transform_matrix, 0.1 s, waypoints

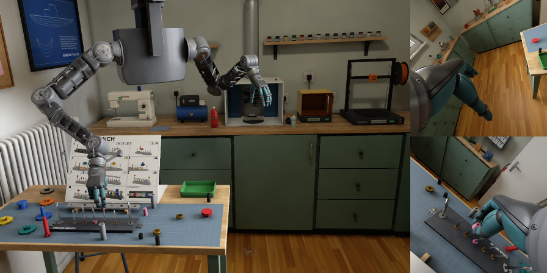R 498 -381 97, 5 0 -100, 94 -35 5, 7, tips 15 36 124, 24 57 126, 6 58 125, -10 43 57. L 303 439 353, 0 0 -100, -100 0 0, 96, tips 15 12 123, 21 -106 124, 4 -106 125, -13 -107 122. Base. Camera 1680 -485 660, -88 40 -28, 42 90 -5
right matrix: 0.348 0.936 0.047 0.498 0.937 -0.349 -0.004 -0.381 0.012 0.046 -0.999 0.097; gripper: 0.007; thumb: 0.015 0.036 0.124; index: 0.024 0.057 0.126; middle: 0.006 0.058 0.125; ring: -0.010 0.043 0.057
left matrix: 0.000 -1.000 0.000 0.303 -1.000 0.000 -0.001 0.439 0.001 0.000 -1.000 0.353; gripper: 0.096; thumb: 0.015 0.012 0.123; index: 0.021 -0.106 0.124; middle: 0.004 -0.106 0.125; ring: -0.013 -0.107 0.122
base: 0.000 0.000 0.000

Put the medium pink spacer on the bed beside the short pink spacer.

right matrix: 0.349 0.936 0.044 0.498 0.937 -0.349 -0.009 -0.381 0.006 0.044 -0.999 0.060; gripper: 0.000; thumb: 0.016 0.041 0.123; index: 0.023 0.053 0.124; middle: 0.006 0.056 0.125; ring: -0.010 0.043 0.056
